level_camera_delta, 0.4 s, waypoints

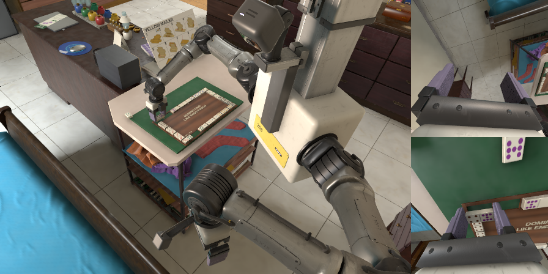R -209 964 1080, 0 100 0, 66 0 75, 52. L 23 587 270, 0 100 0, -37 0 93, 94. Base. Camera 1010, 2 72 70, 100 -3 0

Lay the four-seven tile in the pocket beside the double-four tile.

R500509500500500500495 L500500500 B500500500
